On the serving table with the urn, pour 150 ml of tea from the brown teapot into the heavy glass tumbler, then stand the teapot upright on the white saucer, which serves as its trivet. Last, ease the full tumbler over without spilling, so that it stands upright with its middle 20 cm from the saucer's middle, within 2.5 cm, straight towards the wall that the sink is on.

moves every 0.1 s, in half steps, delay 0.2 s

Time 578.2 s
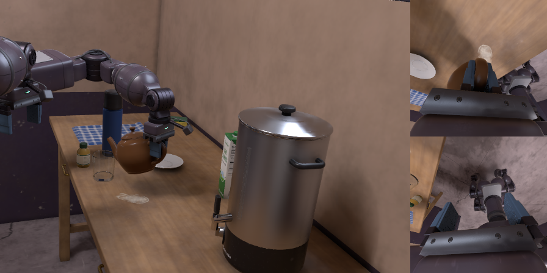C519 R391602523500600501465501406094e383560438 L477637584507600496446500416017e410581646

L488462506490500486500
L486462508490500486500
L486460510490500484500
L484460510490500486500
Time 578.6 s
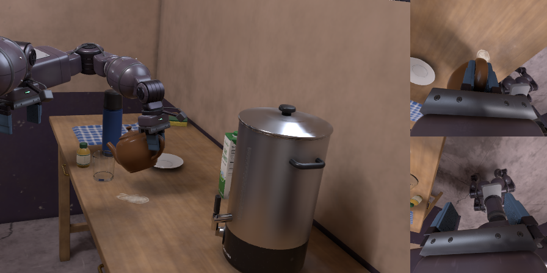C519 R391602523500600501465501406094e383560438 L475631585522596485446499416017e402576653

L486468508494500492500
L490478506498500496500
hold
hold
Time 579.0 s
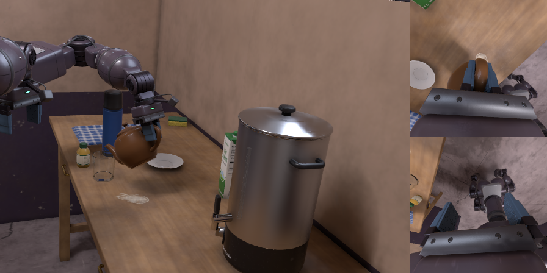C519 R391601524500600501465501406094e383560438 L473625587533592478446499416017e396573657

hold
L498492500502500502500
hold
hold
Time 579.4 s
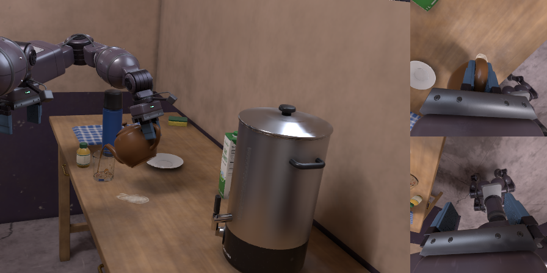C519 R391602523500600501465501406094e383560438 L473624587534591478446500416017e394572658

L496496500502500504500
hold
L496494502
hold
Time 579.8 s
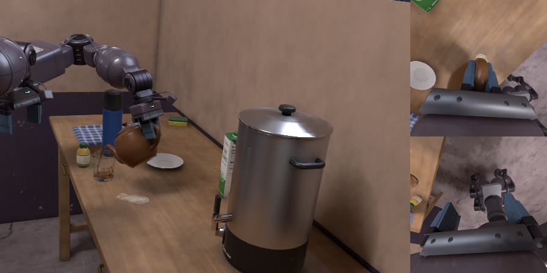C519 R391602523500600501465501406094e383560438 L473624587535591477446500416017e394572658

hold
L498494500
hold
hold
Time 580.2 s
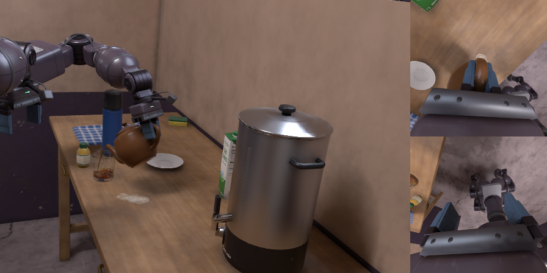C519 R391602523500600501465501406094e383560438 L472624587535591477446500416017e394572658

hold
hold
hold
hold
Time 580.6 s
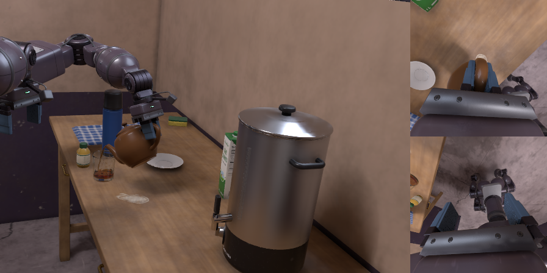C519 R391602523500600501465501406094e383560438 L473624587535591477446500416017e394572658

hold
hold
hold
hold
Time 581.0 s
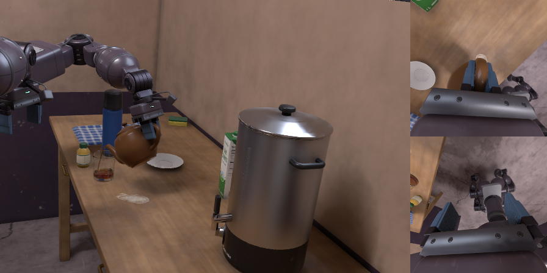C519 R391602523500600501465501406094e383560438 L473624587535591477446500416017e394572658

hold
hold
hold
hold
